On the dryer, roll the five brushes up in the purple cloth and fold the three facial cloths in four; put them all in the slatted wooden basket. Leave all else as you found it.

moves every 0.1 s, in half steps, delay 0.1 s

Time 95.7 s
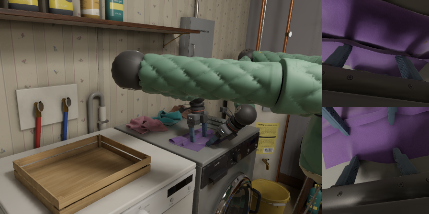C514 R562608511453577543569501572070e626514594 L549609523509599492570499572089e479516426

L493500507509500511500
L495498506507500510500
hold
L500498500
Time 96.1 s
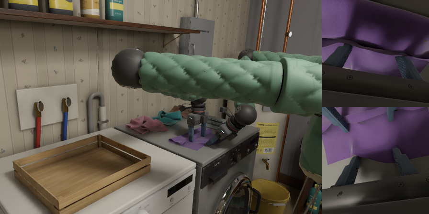C514 R562608511453577544569501572070e626514594 L547609524503600497570500572089e480515426

hold
hold
hold
R503498500497500503500 L501498499501500499500
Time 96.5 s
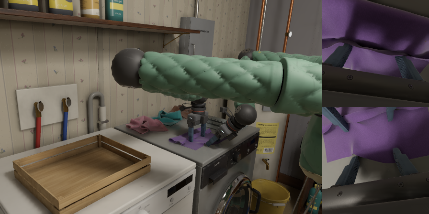C514 R562608511453577544569501572070e626514594 L547609524503600497570500572089e480515426

R506494497 L503498497
R507492496 L504498496503500497500
R508490494 L506496497500500497500
R508492494499500501500 L507496496498500496500
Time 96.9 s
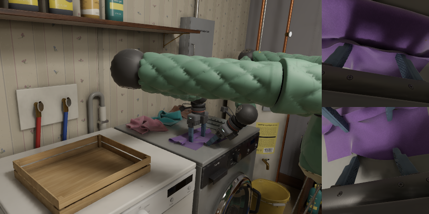C514 R563607511452577543569502572070e627513595 L547609524505600498570498572089e479515425

R507494493 L508498494496500493500
R507494493 L511498491494500492500
R508494491 L512498490491500489500
R511496491 L514498488490500488500e502510507
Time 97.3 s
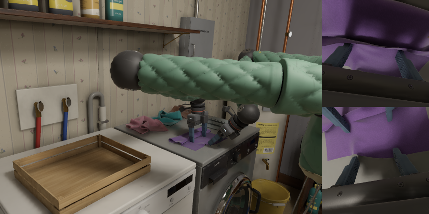C514 R565606509452577542569503572070e627513594 L549609522510599494570497572089e479517424

R512496490 L514498488488500486500e502514507
R512496490 L514498488488500486500
R511498491 L514498488487500488500
R508496491 L512498490491500489500
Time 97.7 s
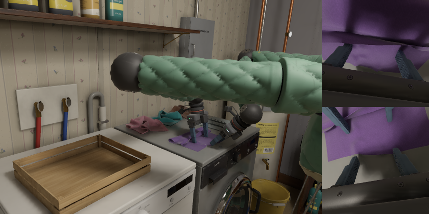C514 R567606508452577542569503572070e626514594 L551609520519597485570497572089e479518425

R507496493 L510498493494500492500
R508496494 L507494493496500493500
R507496496 L508492494496500496500
R507496496 L507486496497498497500
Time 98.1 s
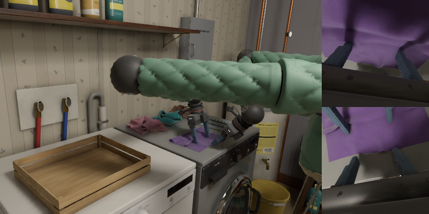C514 R568605507452577542569503572070e625514594 L553608519524595481570497572089e479520425

R504496496 L507480496497500497500
R504496496 L504476496497500497500
L504478496
R503496497
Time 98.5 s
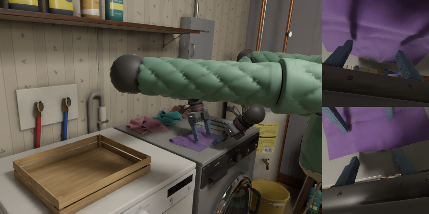C514 R568605506452577542569503572070e625514593 L553604518525595480569497572089e479518424

L503494500
hold
hold
R526490511490510499492 L489494512506500508496
R547482523479520499485 L477490522512500517493
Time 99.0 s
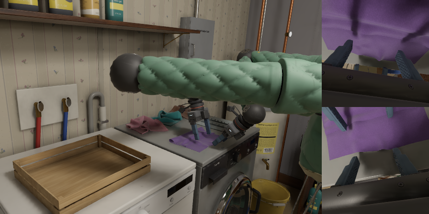C514 R568605506452577542569503572070e627514595 L553604518525595480569497572089e479518424

R553478528474526498500 L475488526513500518500e506476514
R537486522483520498500 L481490523512502517500e505480513
R516494509 L488494513
R501498501497502500500
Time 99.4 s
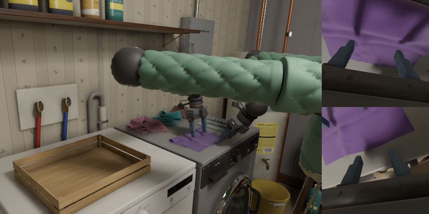C514 R577602511459583537579512560055e640515601 L549602523513598488570499571082e479513425

hold
hold
hold
hold
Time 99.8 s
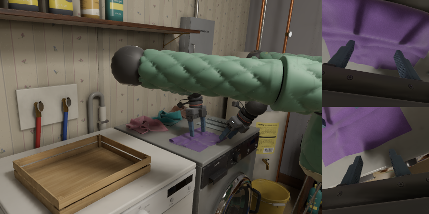C514 R577602511459584537579512560055e641515601 L548602524513598488570499571082e479513425

hold
hold
L503498497
hold
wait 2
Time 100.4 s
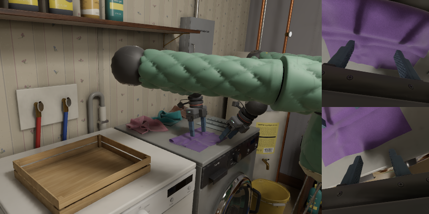C514 R577602511459584537579512560055e641515601 L548602523513598488570499571082e479513425

R509494511493504493497 L494498503504498504500
R516490524483508486493 L489498509507498510500
R521486531477512484500 L488498510507500510500
R522488529476512485497 L490498510507500510500
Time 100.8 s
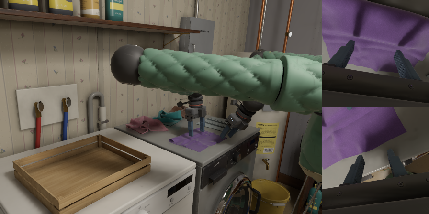C514 R579601515467590530583512555048e651513605 L546602525509599492570500572082e480512425

R521490528478514488500 L490500507507500507500
R519492526483516489500 L493500504506500505500
R519492526484520491500 L494500503504500504500
R519492526483522492495 L497500500
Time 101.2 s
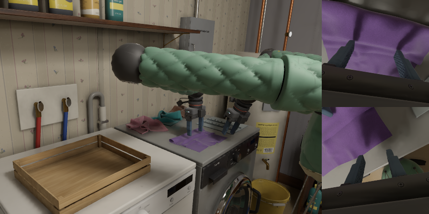C514 R583599521478595520590512543045e665512608 L544603527505600496569500572082e480511425

R519492526484526493500e557502510 L497500500503500503500
R519492526486528495500e551500507
R521492525487532493500 L497498500503500503500
R521492525487534493496
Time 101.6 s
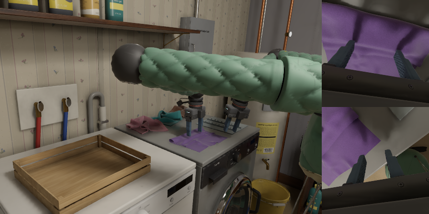C514 R587598527485598514597511523040e676512610 L544603527503600498570500572082e479511425

R521496525489536495500 L499500499501500501500
R519496523490536496500 L499500501501500501500
R518496522490536496500
R516496521491536497496 L499498499501500501500
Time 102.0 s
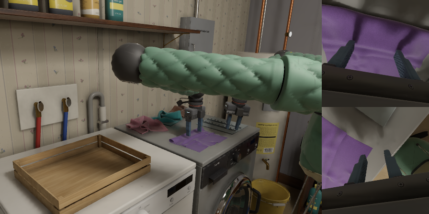C514 R591597533491599508600509497036e686514611 L544603528502600498570500572082e480511425

R513496518491534497500e530506501
R513496515493532496500e524504501 L500500497501500501500
R510496512494532497500e517502500 L499500499501500501500
R509498511496532496500 L499500499
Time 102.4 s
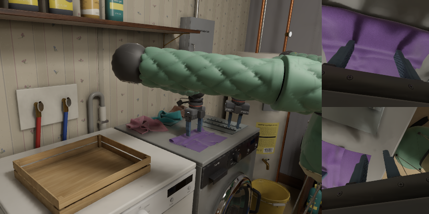C514 R594597537495600505596506473032e692515611 L543604528501600499570500572082e480512425

R507496513496530496500 L500500497501500501500
R507498513497528497496
R506496511497530497500 L500500497501500501500
R506498508497530497500
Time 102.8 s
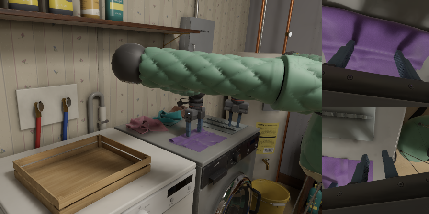C514 R595597540498600502588503453028e695516611 L543604528500600500570500572082e479512425

R506498508497530497500 L499500499
R504498507499528499500 L500500497
R503496506499528499500 L501502499501500501500
R502496504499526499500
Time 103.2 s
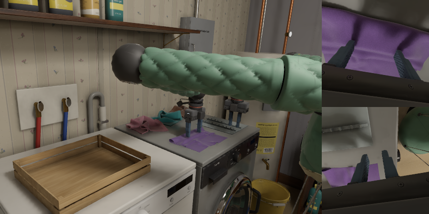C514 R596597542500600501577501436028e698517611 L543605528500600500569500572082e480512425

R500496503500516500500 L500500497
hold
R500498497
R500498497500500500500
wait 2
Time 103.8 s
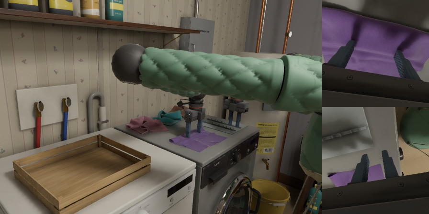C514 R596597542500600500572500430028e698517611 L543605528500600500570500572082e479512425

R500496494
Re492498500 L500496497
R498496496
hold
hold
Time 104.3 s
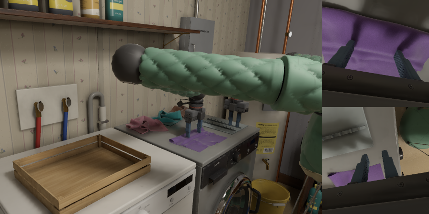C514 R596597542500600500572500430028e698516611 L543605528500600500569500572082e479512425

hold
L500498497
hold
L500500497
hold
L500500497
hold
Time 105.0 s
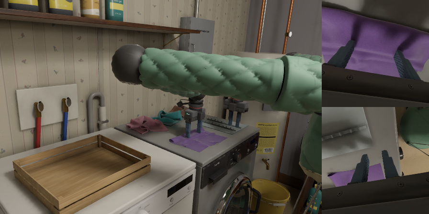C514 R596597542500600500572500430028e698516611 L543606528500600500570500572082e479512425

L500500497
L499500499
L496500502
L493500504
L492500506
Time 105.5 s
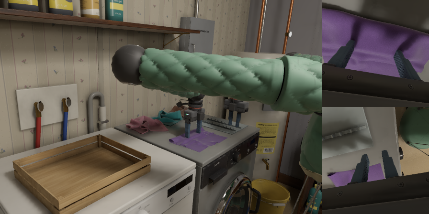C514 R596597542500600500572500430028e698516611 L542606529500600501569500572082e479513425

L490500507
L488500510
L488498510
L486496512
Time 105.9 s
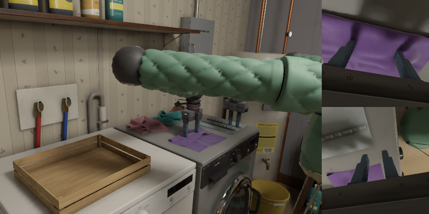C514 R596597542500600500572500430028e698516611 L540606531500600500569500572082e480513426

L486498512
L488498510
L488498510
L486498512
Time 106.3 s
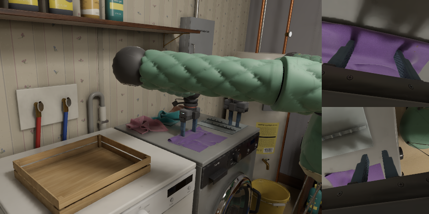C514 R596597542500600500572500430028e698516611 L537606534500600500569500572082e480514427

L488498510
L489500509
L490498507
L492498506
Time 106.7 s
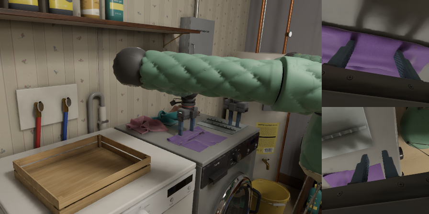C514 R596597542500600500572500430028e698516611 L534606536500600501570500572082e480514428

L494500503
hold
hold
hold
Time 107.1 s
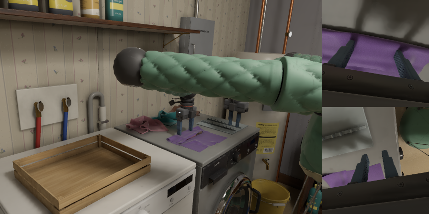C514 R596597542500600500572500430028e698516611 L534606537500600501570500572082e480514428

hold
R500498497 L498486493499504501496
R498498496 L500472489499506501492
R497498494 L501468487500510500493
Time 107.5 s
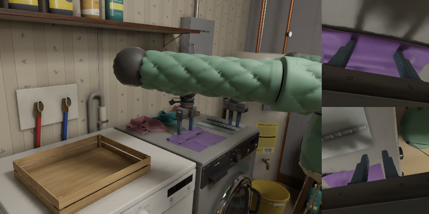C514 R596597542500600500572500430028e698517611 L533604536499600500571501570074e480513427

R497498494 L501474484499512499500
R496500496 L500482483499514499500
R496500496 L501488482500516500493
R494498495 L502494477500520500500
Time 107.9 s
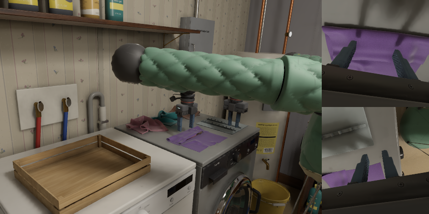C514 R595598542500600500572500430028e696517611 L534600533500600500578500563075e479512424

R496498493 L504494476500522500488e498498493
R494498492 L505494472500526500500
R494498492500500500497 L506492470500528500496
R493498493 L505494466500530500500
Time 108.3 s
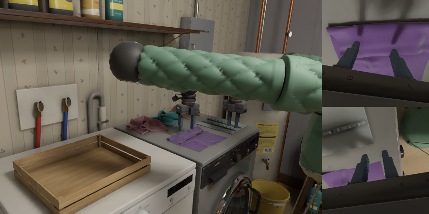C514 R594598541500600500572500430026e695517611 L535600528500600500588500548059e478510420

R491498492 L505494466500532500496
R491498489 L507496463500534500500
R491498489 L509494462500536500495
R493500490 L507494460500538500500e497496480
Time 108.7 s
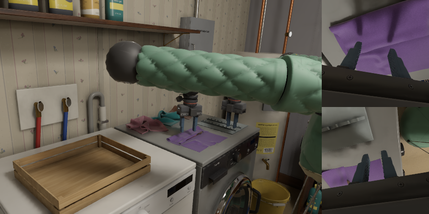C514 R592598539500600500572500430025e692517611 L536599521500600500597500526050e477510415

R493500490 L509496462500538500496
R491500489500498500500 L512496461500538500500
R488498489 L509496462499536499496
R488498489e477496501 L509496462499538499500
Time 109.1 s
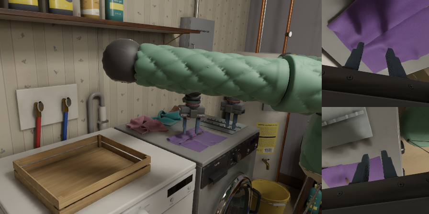C514 R590598538500600500572500431025e689518611 L538599514500600500600500499042e476509409

R488500489 L510496463500538500496
R490500488 L512496464500536500500
R491500489500500500497 L512496464500536500496
R491500489 L513496466500534500500
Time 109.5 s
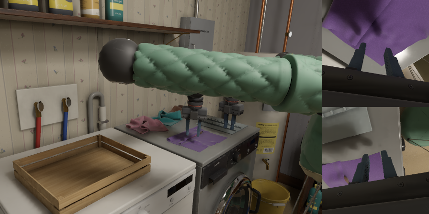C514 R588599536500600500572500431025e685517611 L540598507500600500596500473034e475509404

R490500488 L512498467500532500497e498500484
R490500488 L510498471500530500500e498498487
R488500489 L511496474500528500497
R490500490 L512496478500526500500
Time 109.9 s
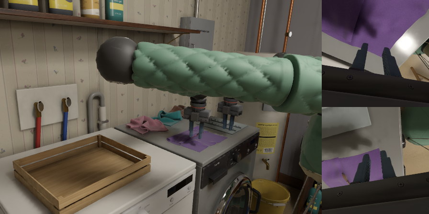C514 R585599534500600500572500431022e681517610 L542598501500600500588500453028e475508400

R490502488 L512500481500522500500
R490504488 L512502481500520500500
R487506488 L512506484500520500495
R485510486 L512512484500520500500
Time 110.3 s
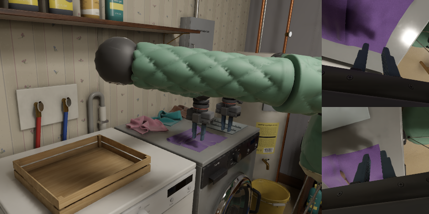C514 R583601532500600500572500431022e677518610 L544599498500600500580500440023e475508399

R485514486 L512518487500516500500
R488514489 L510520490500512500500
R491514492 L507520493500510500500
R497514494 L505518494
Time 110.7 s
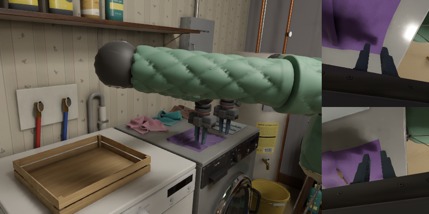C514 R580604530500600500572500431022e673520610 L546603496500600500573500432023e474511399

R501512496 L504514496e502510510
R501510499 L501512499e500506508
R501510499 L501510499
R501512499 L501510499
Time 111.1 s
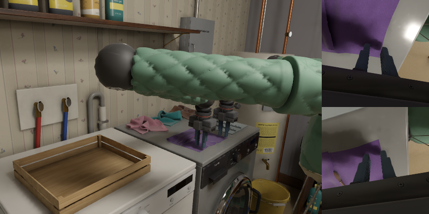C514 R580607530500600500572500431022e672522610 L546607495500600500573500431023e474512400

R500512497 L501510499
hold
R501500499
hold
